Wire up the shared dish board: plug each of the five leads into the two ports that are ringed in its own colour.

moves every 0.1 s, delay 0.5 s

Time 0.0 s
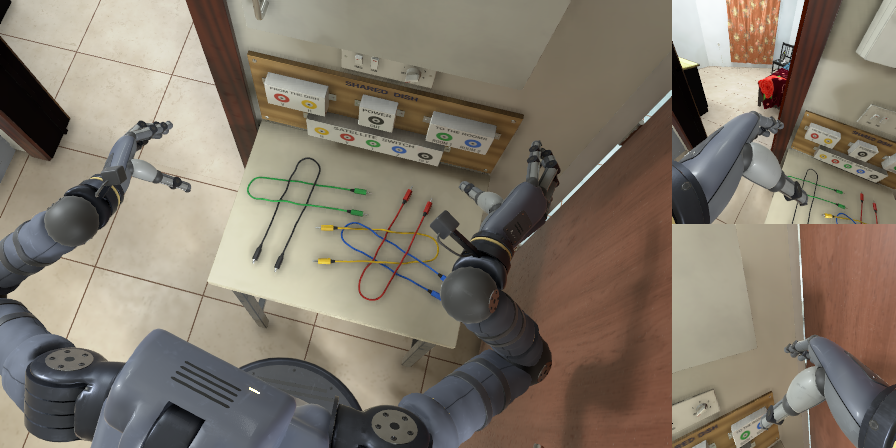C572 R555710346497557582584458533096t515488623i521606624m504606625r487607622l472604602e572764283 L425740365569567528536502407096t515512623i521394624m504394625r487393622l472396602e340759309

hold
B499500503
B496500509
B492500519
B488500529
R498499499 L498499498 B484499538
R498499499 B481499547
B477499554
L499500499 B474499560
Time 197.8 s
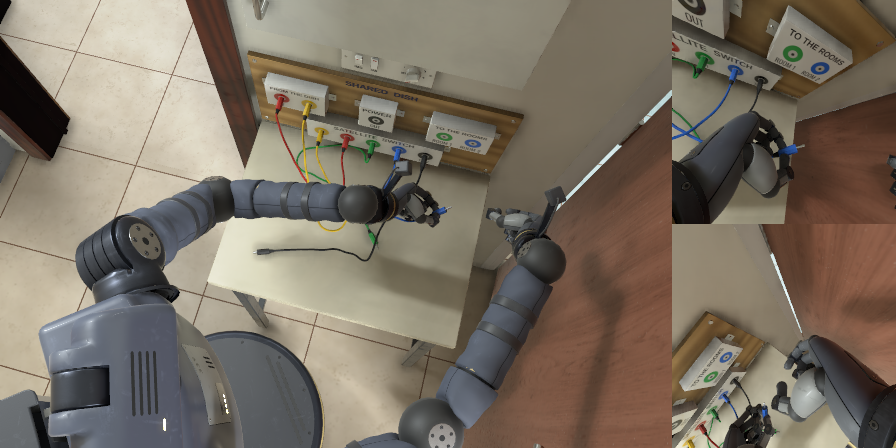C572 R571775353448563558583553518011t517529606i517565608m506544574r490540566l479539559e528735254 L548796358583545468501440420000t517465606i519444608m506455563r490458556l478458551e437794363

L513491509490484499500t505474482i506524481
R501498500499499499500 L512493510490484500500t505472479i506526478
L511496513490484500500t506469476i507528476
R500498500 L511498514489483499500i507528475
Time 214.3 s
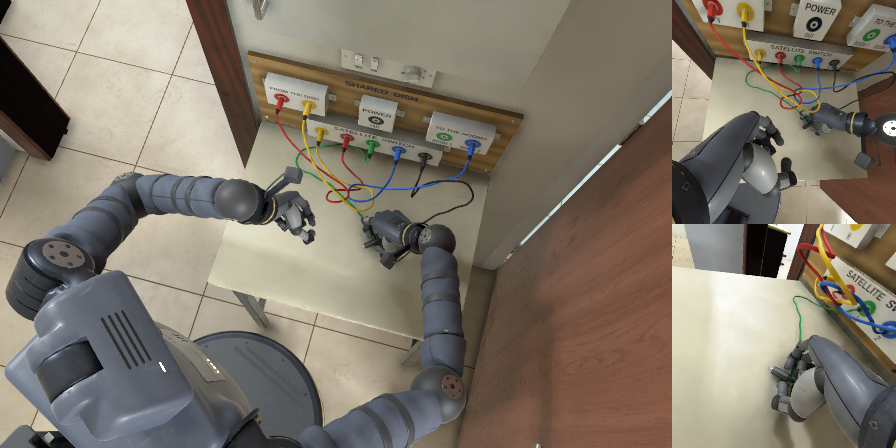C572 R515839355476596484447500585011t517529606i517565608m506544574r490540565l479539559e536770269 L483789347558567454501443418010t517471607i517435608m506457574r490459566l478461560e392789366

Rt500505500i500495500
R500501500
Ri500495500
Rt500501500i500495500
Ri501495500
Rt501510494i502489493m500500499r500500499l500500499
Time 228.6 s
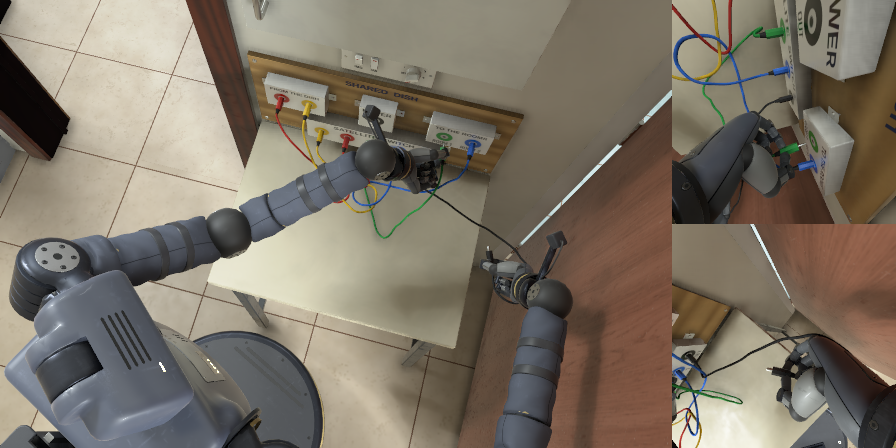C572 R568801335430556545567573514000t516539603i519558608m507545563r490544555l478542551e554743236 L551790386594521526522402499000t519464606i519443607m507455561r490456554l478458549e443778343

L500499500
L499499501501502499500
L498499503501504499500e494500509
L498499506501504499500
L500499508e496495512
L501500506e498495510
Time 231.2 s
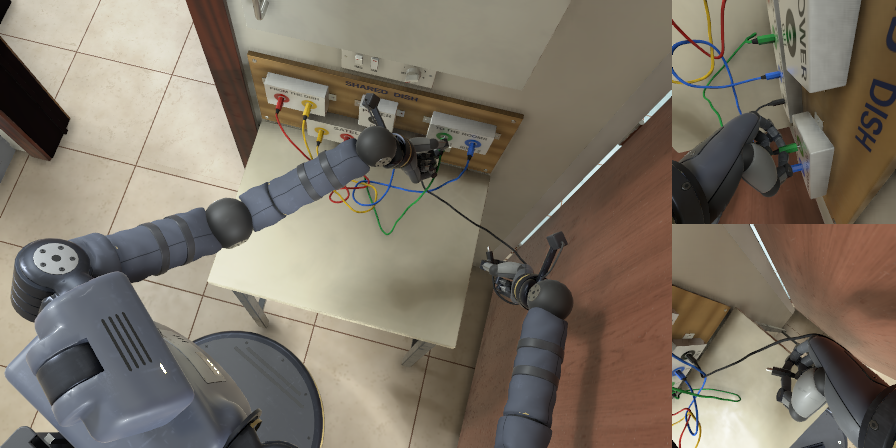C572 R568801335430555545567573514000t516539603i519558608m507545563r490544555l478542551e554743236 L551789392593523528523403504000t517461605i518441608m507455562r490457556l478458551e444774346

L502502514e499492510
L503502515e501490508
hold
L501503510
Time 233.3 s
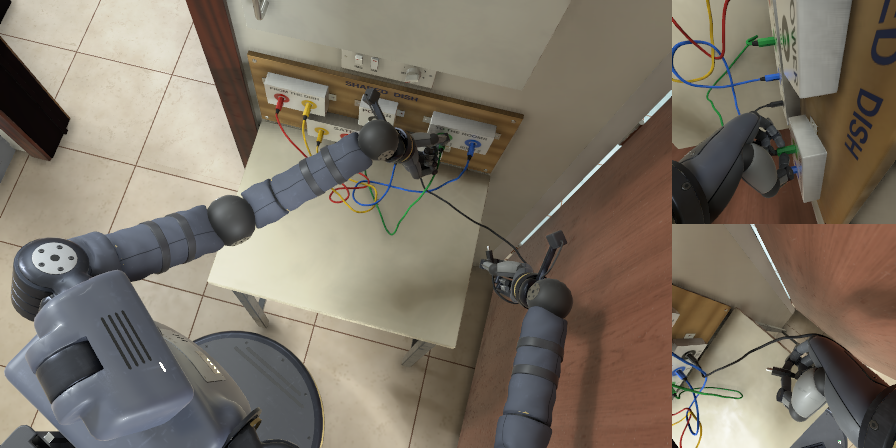C572 R567800335430556545567573514000t516539603i519558608m507545563r490544555l478542551e554742235 L551789394593525528524403507008t517469607i518436607m507457571r490459562l479460558e445772347

R455478522498509496500 L457485484503509505500e469518518
R453484525497509496500 L453486485503512506500e465513524
R453489527497509496500 L450487487503513506500e466510522
R453493528498510496500 L449488488503513507500e469509517
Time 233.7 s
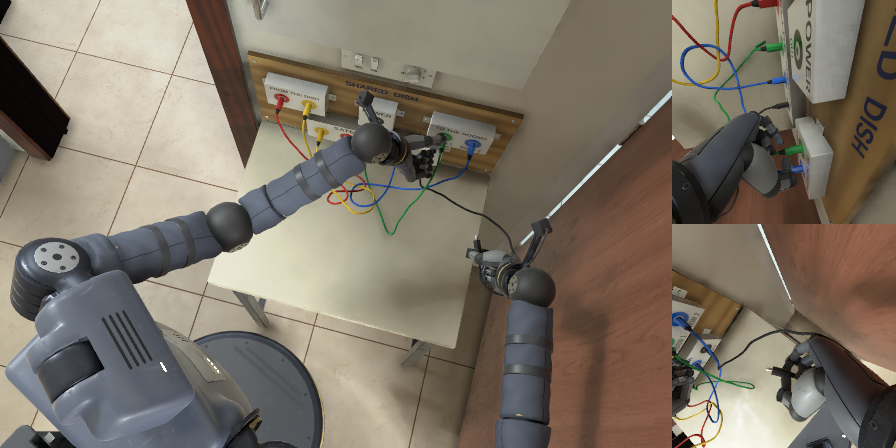C572 R556788339435559549570571508000t516539603i519558608m507545563r490544555l478542551e554737234 L544786390593525527525403506011t518471606i518434607m507457574r490459565l478461559e441778345

R453495528498510496500 L448489491503512507500e471508515
R454497530498510496500 L448491493503512507500e469506516
R458500535498509496500 L447493495503513506500e462500523
R464504539498509496500 L447495497503513506500e459497523
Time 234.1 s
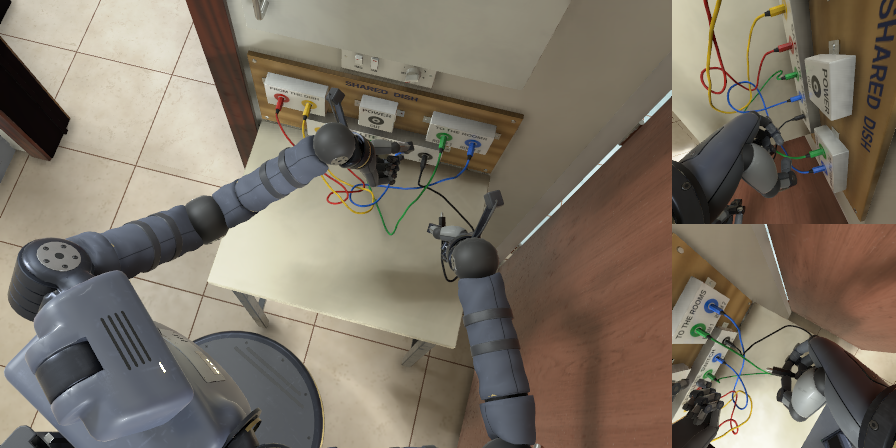C572 R537781350446564554575566496000t515539603i519558608m507545563r490544555l478542551e554732244 L525780383594531514532405497011t518471606i518434607m507456574r490459566l478461559e427785353

R472511543497510496500 L446497499503512507500e461498517
R480516546498510496500 L447499501503512507500e460499514
R488520547498510496500 L448504503503513507500e449492519
R494521546498509496500 L449509505503513507500e436483523
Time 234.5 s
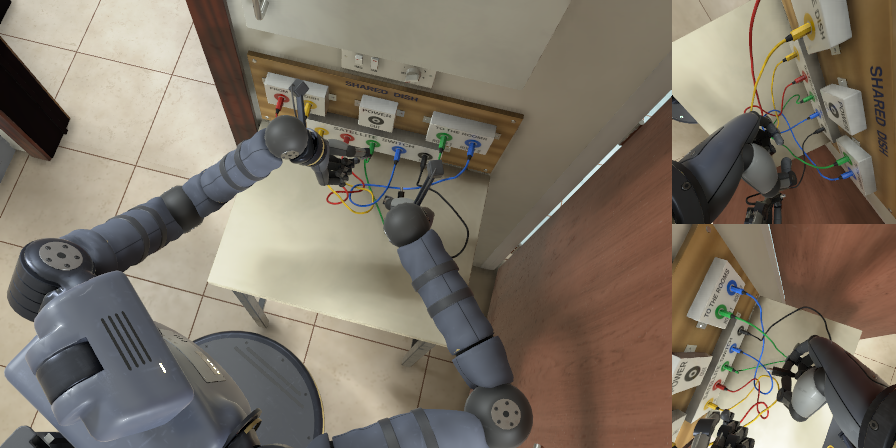C572 R518779363459569559578561484000t515539603i519558608m507545563r490544555l478542551e549729266 L503776379592540500539409486011t518471606i518434607m507456574r490459566l478461559e413787361

R498519542499507497500 L450516508503512507500e428475521
R501516534499504498500 L454521511503512506500e429472514
R504512522500502499500 L462523511502510505500e442479504
R505507513 L470523510502507503500
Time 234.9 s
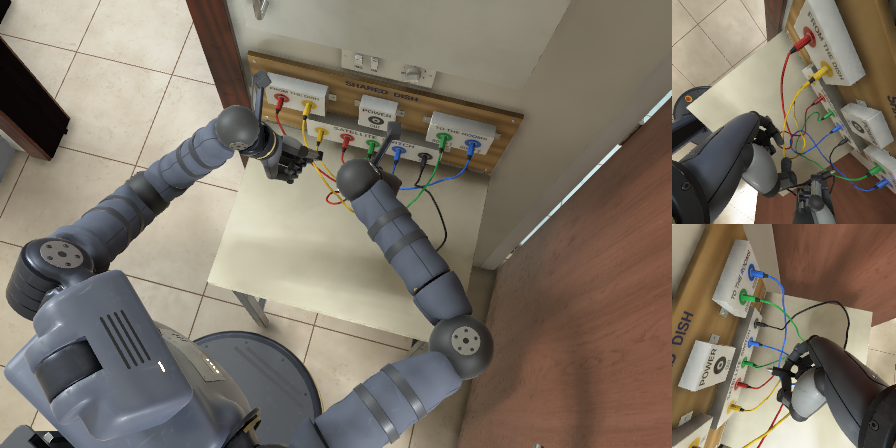C572 R509786383471573562578555470000t515539603i519558608m507545563r490544555l478542551e536731289 L480777379586549486544414474011t518471606i518434607m507456574r490459566l478461559e394786368

R505504507 L480518507501503502500
R503502504 L487511505
R502501502 L493507503
R500501501 L496504502
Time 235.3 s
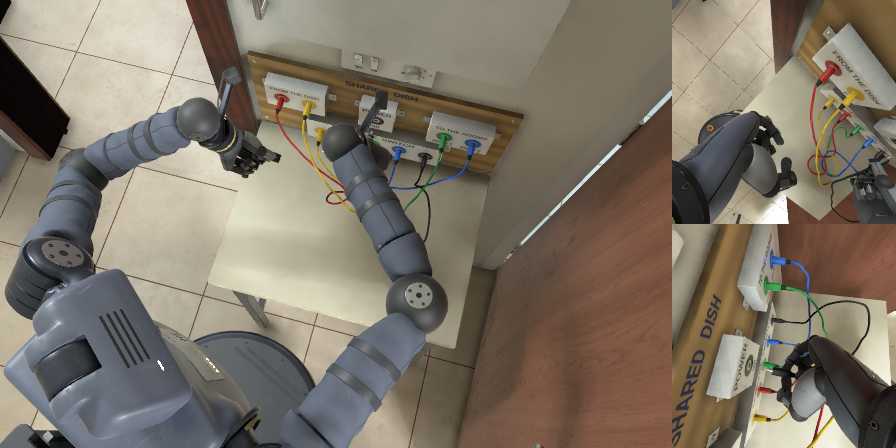C572 R509793398478575562577552464000t515539603i519558608m507545563r490544555l478542551e523734301 L460785383578557475546420463011t518471606i518434607m507456574r490459566l478461559e366776374

L498501501
hold
hold
R501498503500501499500
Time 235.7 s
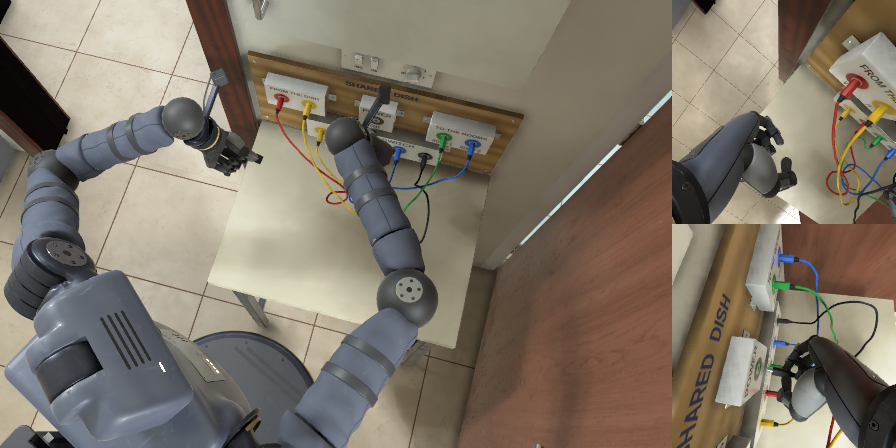C572 R510794400478575562577552464000t515539603i519558608m507545563r490544555l478542551e521736303 L453791385577558473547421461011t518471606i518434607m507456574r490459566l478461559e357775371

R501497506500502499500
R501497508
R502499507 L500500500
R502500505e495506503
R502500503e497508501
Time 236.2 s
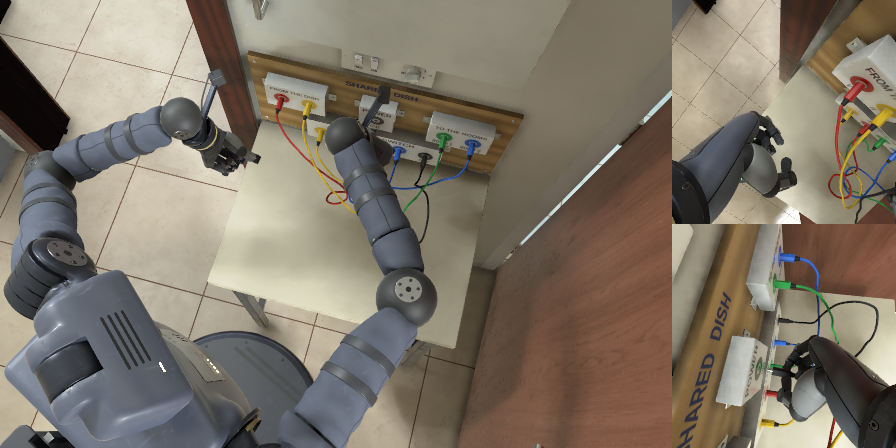C572 R510794400478575562577552464000t515539603i519558608m507545563r490544555l478542551e521736303 L453792385577558473547421461011t518471606i518434607m507456574r490459566l478461559e357775371

Re498505502
R501499502
hold
hold
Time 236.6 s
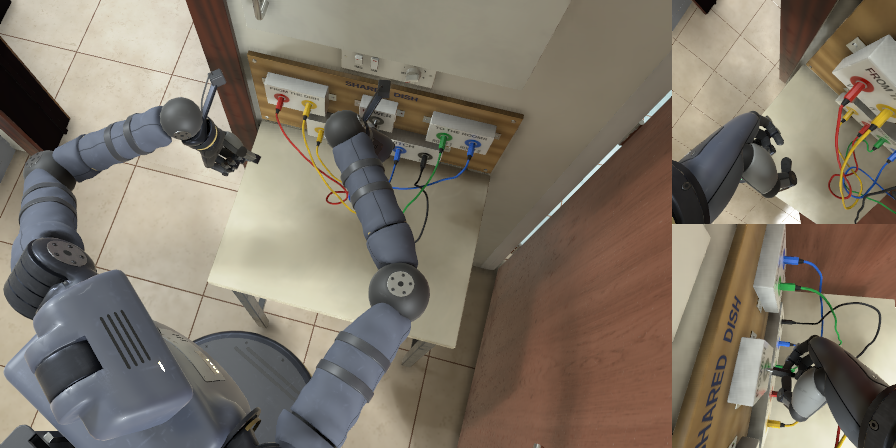C572 R511794403480575563577552462000t515539603i519558608m507545563r490544555l478542551e518737305 L453792385577558473547421461011t518471606i518434607m507456574r490459566l478461559e357775371

hold
R502497501500501501500
R503495500499501501500
R503495501499502500500
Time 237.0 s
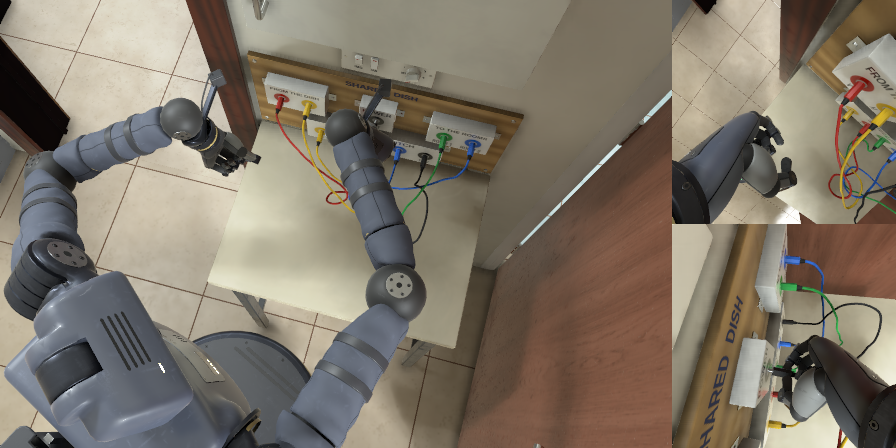C572 R511794403480575563577552462000t514540603i519558608m507545563r490544556l478542551e517738305 L453792385577558473547421461011t518471606i518434607m507456574r490459566l478461559e357775371

R502496504500504500500
R502497506500505500500
R502497507500505499500
R503497509500505499500
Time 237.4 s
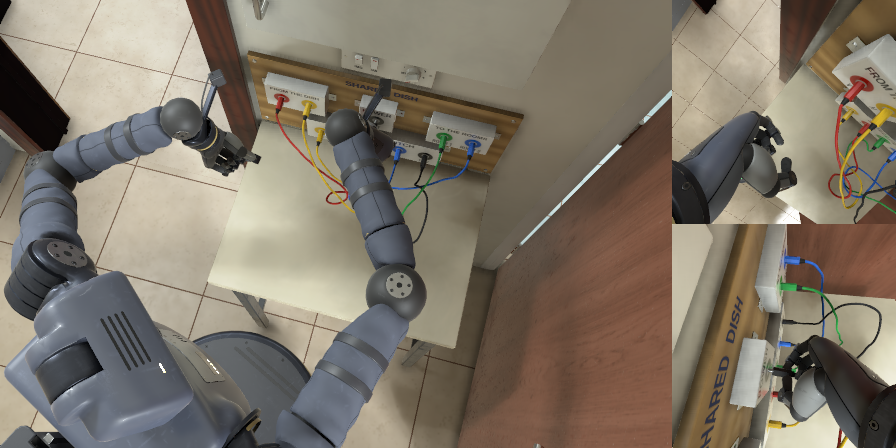C572 R511793403480575563576552462000t514540603i519558608m507545563r490544556l478542551e517737305 L453791385577558473547421461011t518471606i518434607m507456574r490459566l478461559e357775371

R504497511500505499500
R504498512499504500500
R505498513
R505498514 L501502503
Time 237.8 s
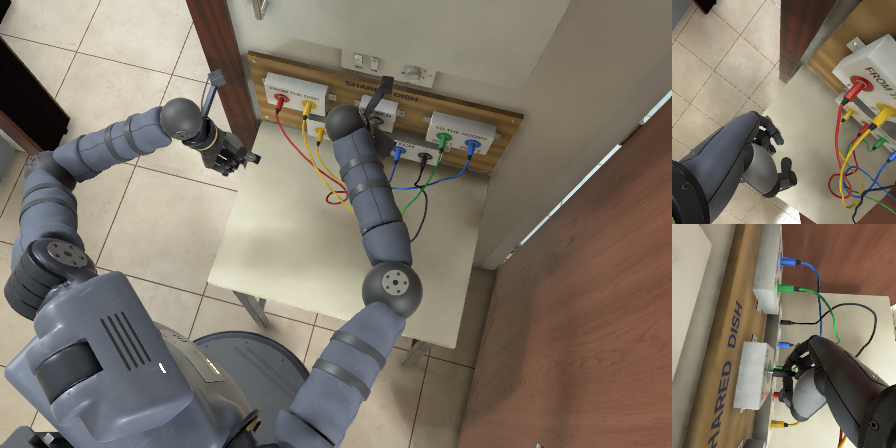C572 R511793404483576562574552457000t513540603i518559608m507545563r490544556l478542551e514737307 L453791385577558473547421461011t518471606i518434607m507456574r490459566l478461559e357775371

R505498515t512523483i508469474
R505498515
R503498512
R502498509
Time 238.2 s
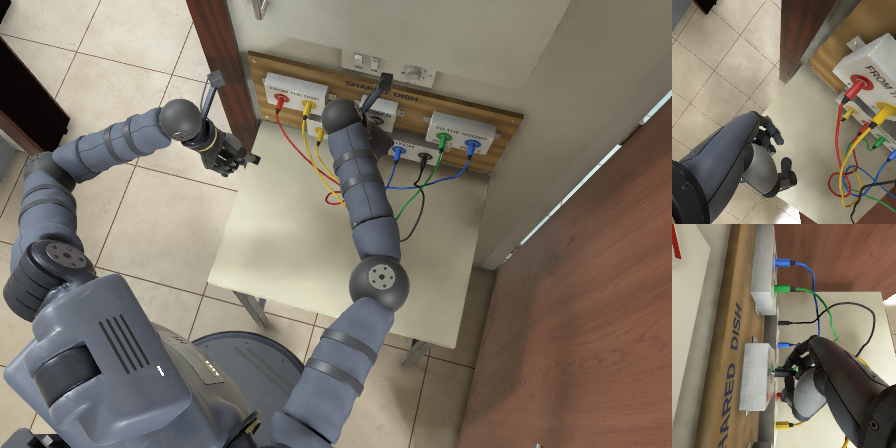C572 R511793405487577562571551451000t511542602i518559608m507545563r490544556l478542551e509737310 L453791384577558474547421461011t518471606i518434607m507456574r490459566l478461559e357775371

R502498506
R501498504 L500502503
R501498502
R501498502
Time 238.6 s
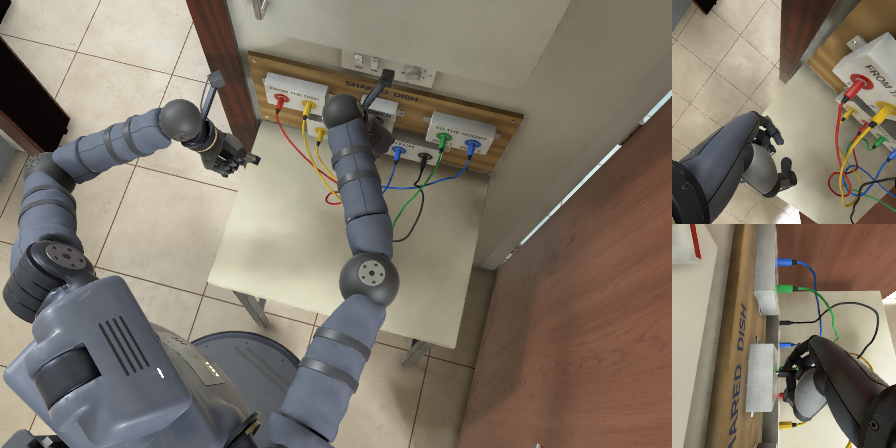C572 R512793406488577562571551451000t509542601i518559608m507545563r490544556l478542551e507738311 L453791384577558474547421461011t518471606i518434607m507456574r490459566l478461559e357775371

L501501501
hold
hold
R500499501i508470475
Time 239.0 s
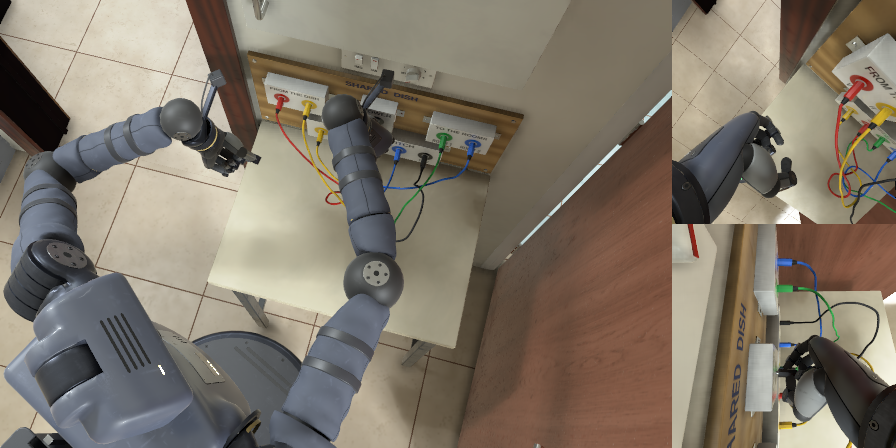C572 R512793406487577562571551451000t510542601i518559608m507545563r490544556l478542551e510737310 L453791385577558473547421461011t518471606i518434607m507456574r490459566l478461559e357775371

R500499499t510518489i506474481m500500502r500499501l500499501
Rt508504499i503489493m500497504r500497504l501499502
R500499498t506492504i500502499m500499509r500498506l501498507
R501497495502496500500t506490505i498505499m500499506r500498509l500498505
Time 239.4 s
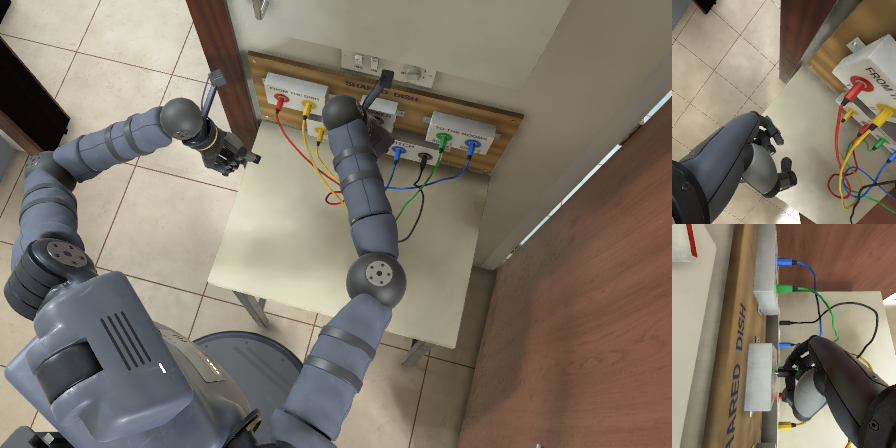C572 R512793406487577562571551451000t510542602i518559608m507545563r490544556l478542551e510737310 L453792385577558473547421461011t518471606i518434607m507456574r490459566l478461559e357775371

R503496492503492499500t506490504m500500505r500499508l500499503
R503496488504490499500t502495501i498503499m499501506r500499505l500500502
R502496486504490500500t500499500i499501500m500501504
R502496486503490500500l500500502
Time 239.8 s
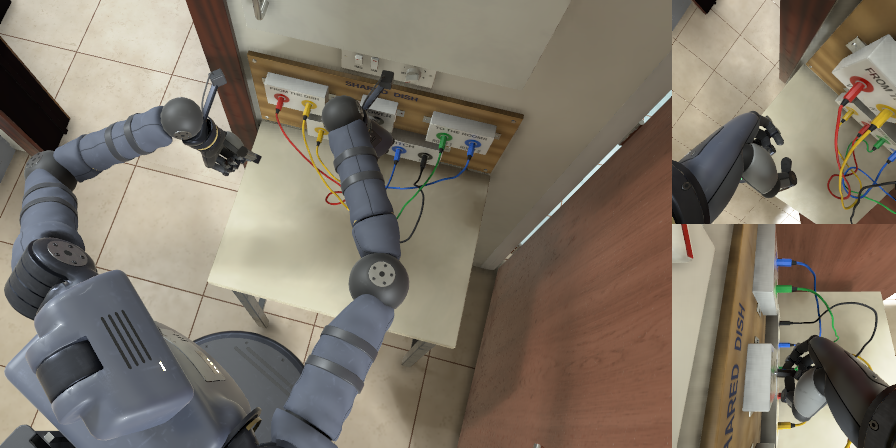C572 R512793405487577562571551451000t512540603i521559609m507543566r490542558l478541552e511737309 L453792385577558473547421461011t518471606i518434607m507456574r490459566l478461559e357775371

R502496488503490500500i500499500r500500499e521496483
R501497493
R500499497501498500500i500499500
hold
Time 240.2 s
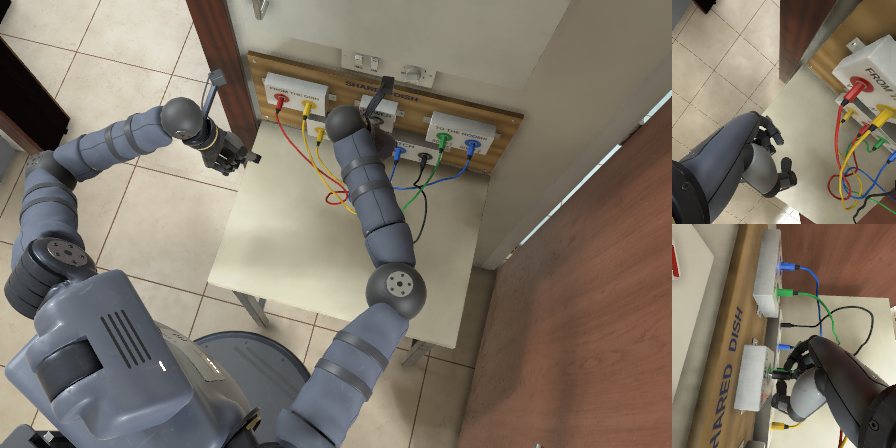C572 R512791402481575564577552462009t518530607i518564608m506543574r490540567l478540558e522737302 L453792385577558473547421461011t518471606i518434607m507456574r490459566l478461559e357775371

hold
Rt500501500i500498500
R501500500t500505500i501495500
R501500501i501495500
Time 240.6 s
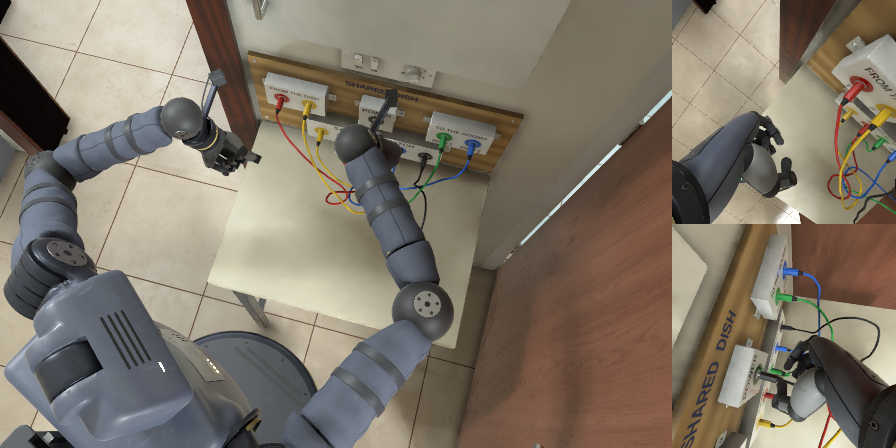C572 R513789397474572564580553473008t518530607i518564608m507544575r490540566l478539559e528736297 L453792385577558473547421461011t518471606i518434607m507456574r490459566l478461559e357775371

Ri501496500
Ri500498500
Rt500501500
Rt500500498i500497498m500500499
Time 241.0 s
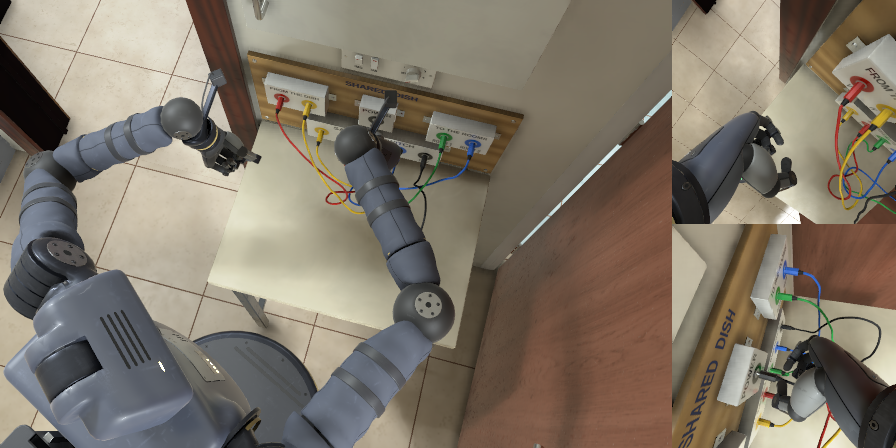C572 R513790398474572564580553473006t518532607i518561608m507544575r490540566l478539559e528736297 L453792385577558473547421461011t518471606i518434607m507456574r490459566l478461559e357775371

Rt500498500i500499500
Rt500502499i500497499
Rt500500501i500501501
Rt500502500
R499501501
R498502501
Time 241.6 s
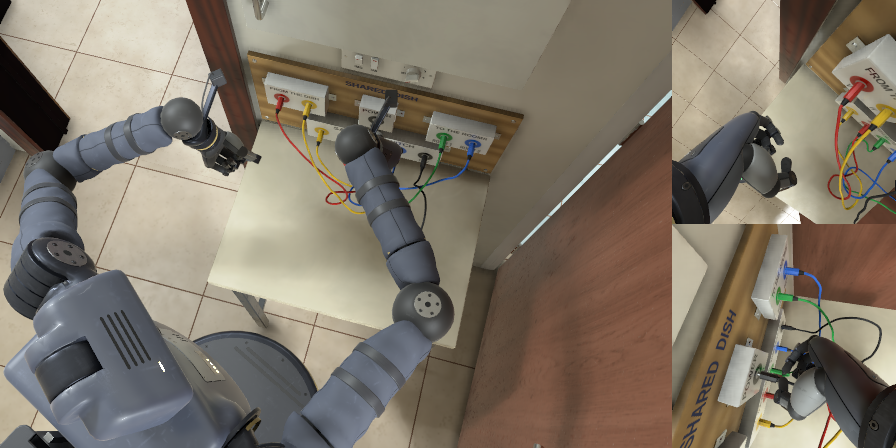C572 R513790398474572564580553473000t518536606i519555607m507544574r490540566l478539559e527736298 L453792385577558473547421461011t518471606i518434607m507456574r490459566l478461559e357775371

R498503502
R498504502
R499503503499501500500
R500501504498502500500
R501500505498503500500
R502500506498504500500t501499501
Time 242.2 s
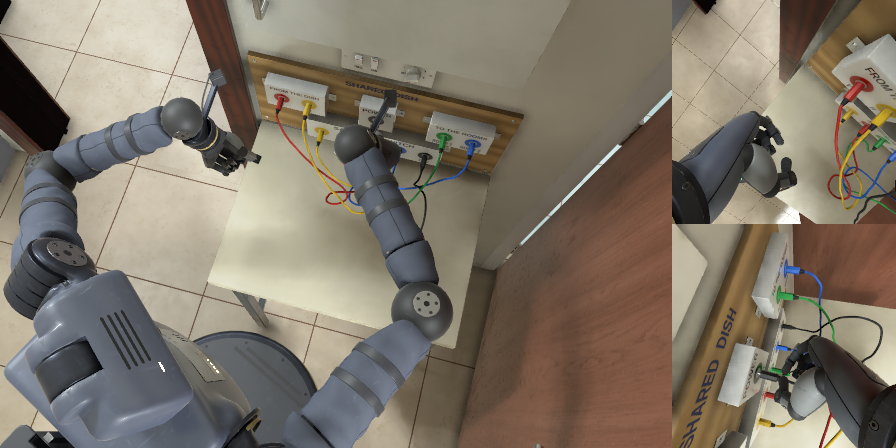C572 R512791399474572564580553473000t518537606i519557608m507544574r490540566l478539559e527737298 L453792385577558473547421461011t518471606i518434607m507456574r490459566l478461559e357775371

R503500507497504501500t502499502
R503500508497504501500t504498502
R503500510499503500500
R504500511500502500500t508498503
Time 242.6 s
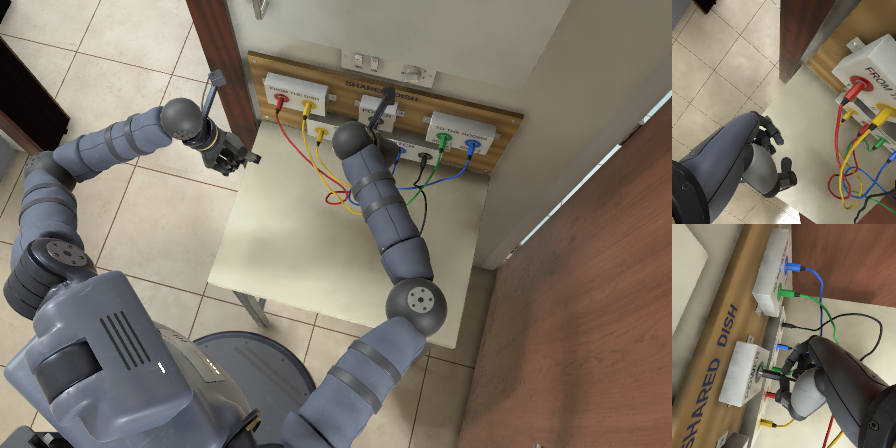C572 R512791400476574563579552469000t515538605i519557608m507544574r490540566l478539559e524737300 L453791385577558473547421461011t518471606i518434607m507456574r490459566l478461559e357775371

R504501512t509497504
R505502513t511497505
R505503512t511497505
R505503514t508498503i500498499
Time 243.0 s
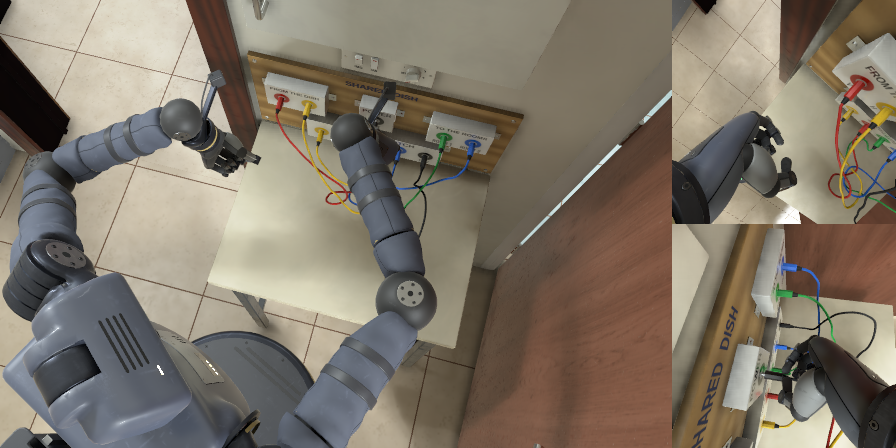C572 R512791400478575562577552464000t512538604i519557608m507544574r490540566l478539559e521737303 L453791385577558473547421461011t518471606i518434607m507456574r490459566l478461559e357775371

R506504516t506501502i501496498m500500498r500501498l501500499
R506504517t506501502m500500497r500500497l501500498
R505504517t508501502m500500497r500500497
R505505518t509501503i500494497m500500497r500500497l500500498 L501503505
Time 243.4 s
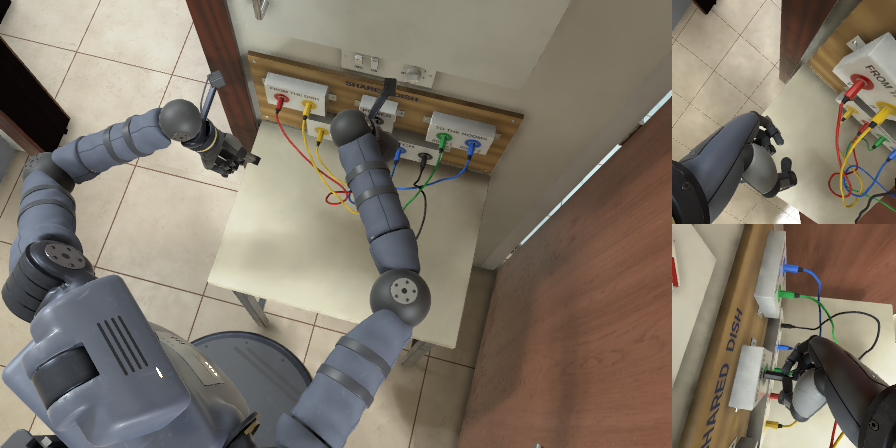C572 R512790402479575562577552464000t513538604i519558608m507544574r490540566l478539559e519737304 L453791384577558474547421461011t518471606i518434607m507456574r490459566l478461559e357775371

R505505515t510501503
R505505511t511501504i501492496m500500498r500501498l500501498
R502505506499500500500t512502504
Rt512503503i502491495m500500499r500501498
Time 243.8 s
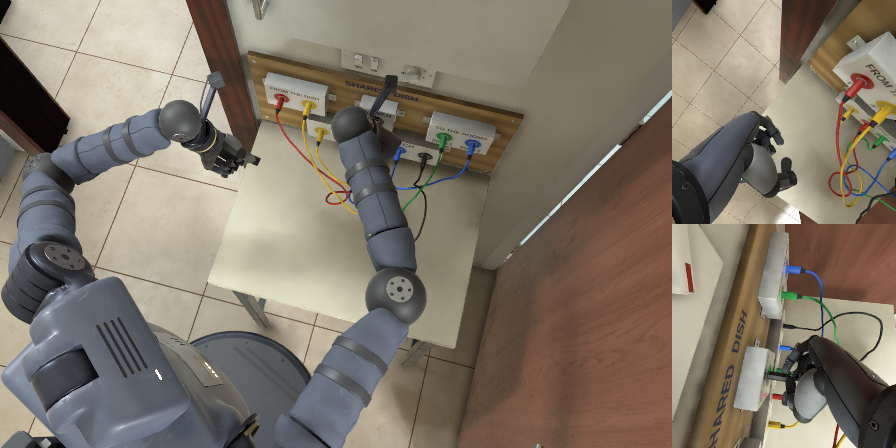C572 R513790403479575562577552463000t508539601i519558608m507544571r490540564l479540557e517737305 L453791384577558474547421461011t518471606i518434607m507456574r490459566l478461559e357775371

R502505507i502491495m500500499l500500499
hold
Rt510505501i501490494m500500498
hold
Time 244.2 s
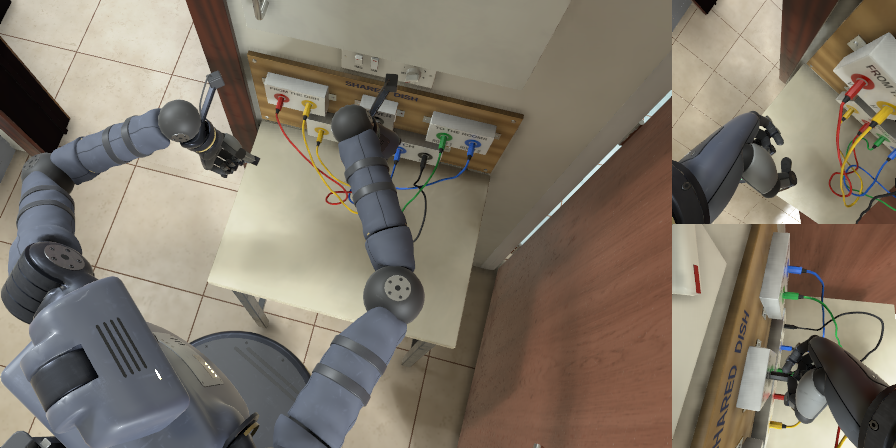C572 R513790403479575562577552463000t507539601i518559609m507544569r490541561l479540555e518737305 L453791384577558474547421461011t518471606i518434607m507456574r490459566l478461559e357775371

R502504505t505503501i501494497m500500499 Lt499509500i499491500
R500504499t501500500i501500500m500500501 Lt499511501
R499503496t500498500i501502500
R499502496t499497500i500503500 Lt499503500
R500500496t498496501i499505500 L501499499
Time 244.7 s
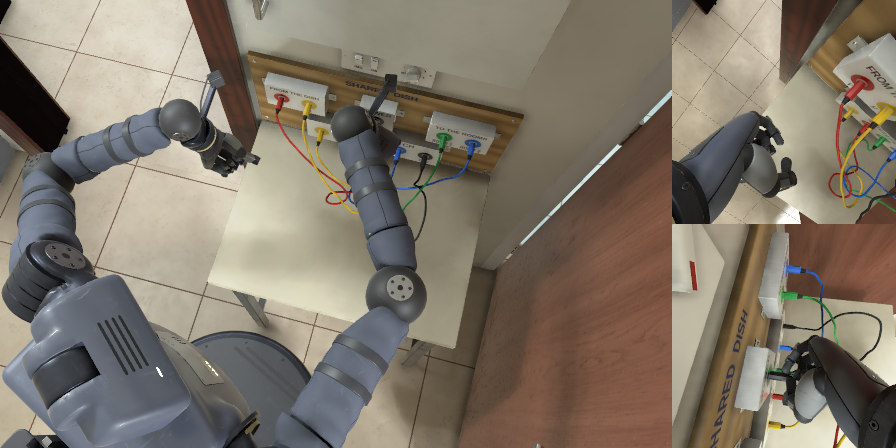C572 R513790403479576562577552463000t508539601i518558609m507544567r490541560l478540554e518737305 L453791384577558474547421461011t518471606i518434607m507456574r490459566l478461559e357775371

R501498496t501491503i499509499m500500502r500500502l500500502
R501496494t503485505i498514499m500499504l500499503 L499499497
R501491491t506486504m500499505l500499504 L495497494
R503484484t506491502m499500504r500500502l501499503 L492494490
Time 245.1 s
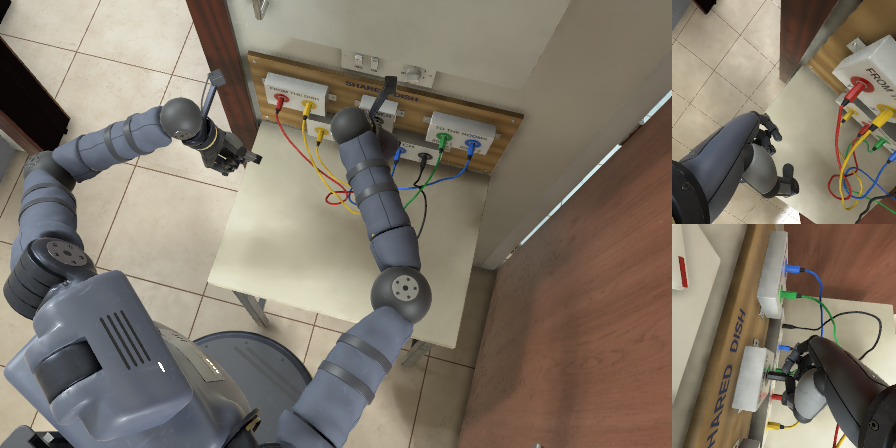C572 R513791402479576562577552463000t509538601i519559609m507544567r490541560l478540554e520737304 L453792386577558473547421461025t517481607i517426607m507456574r490459566l478461559e357775371

R505477475 L491492487
R507474468t503499500m500500502r500500502 L489491485
R509475462t502499500m500500501r500500502l500500501e530485470 L488489483
R510479458e530486466 L487489481
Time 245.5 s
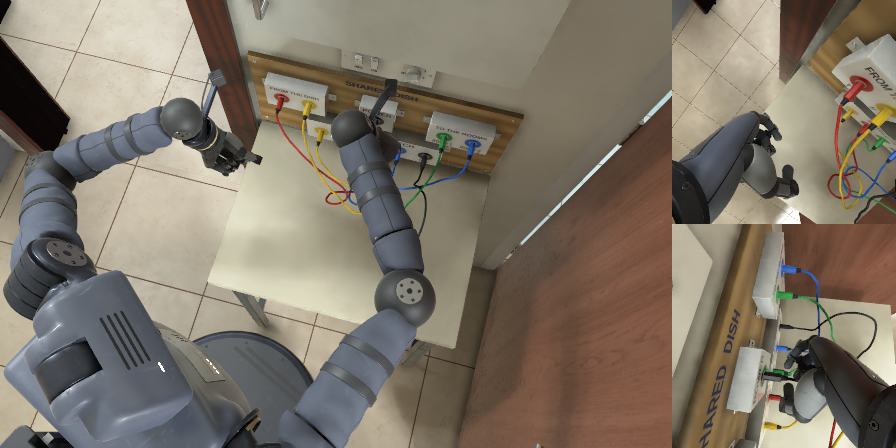C572 R513790400479576562577552463018t510525605i517572608m507543570r490541562l478540556e522736302 L453791385577558473547421461025t516481607i517425607m507456574r490459566l478461559e356775371

R511481455e529491464 L486488481
R511483454r500499501e526493461 L486489481
R512485453e524493460 L487490482
R511486457e520494462 L489491485
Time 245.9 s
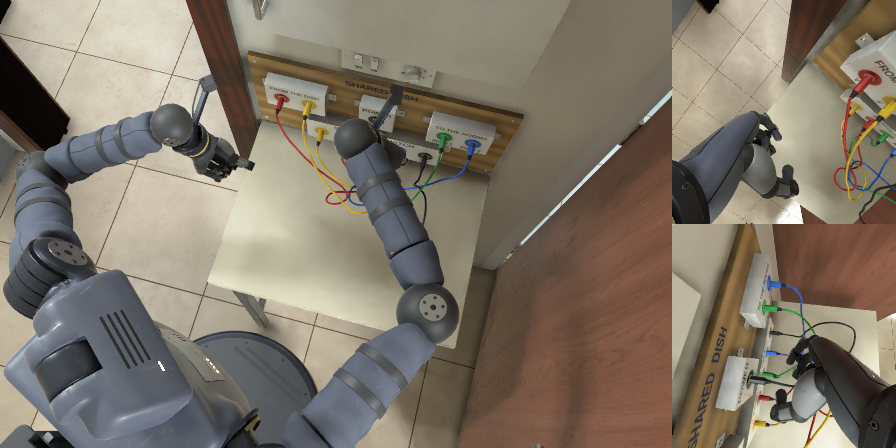C572 R515781389479576562577552463025t515519606i516575608m506543574r490541564l479539559e534731292 L448788379577558473547421461025t516481607i517425607m507456574r490459566l478461559e352773370

R509488462e516493465 L492492488
R507491470 L493494490
R505493479 L494494492
R503496488 L496496495
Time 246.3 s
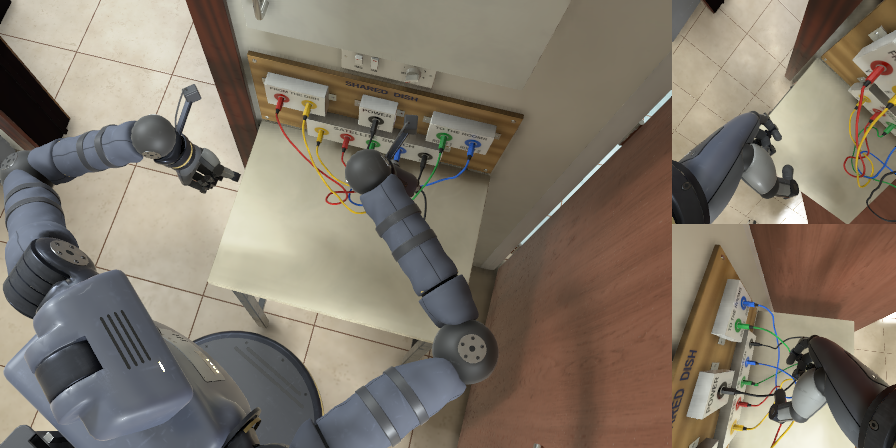C572 R521772367479576562577552463026t516518606i516575608m506543574r491540566l479539560e545728275 L442783370577558474547421461025t516481607i517425607m507456574r490459566l478461559e346770369

R501499495500500500500 L498499498
R501500499
hold
hold
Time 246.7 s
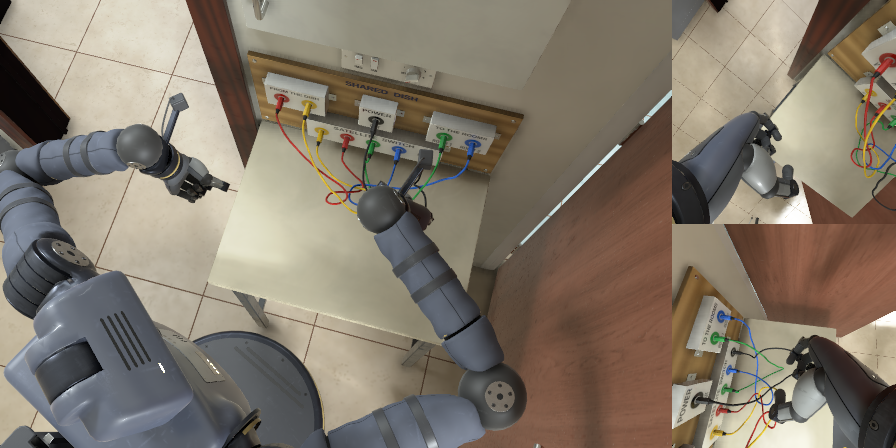C572 R524768355479576562577552463026t516518606i516575608m506543574r490540566l479539560e550726263 L439780366577558474547421461025t516481607i517425607m507456574r490459566l478461559e343768368

hold
hold
hold
hold
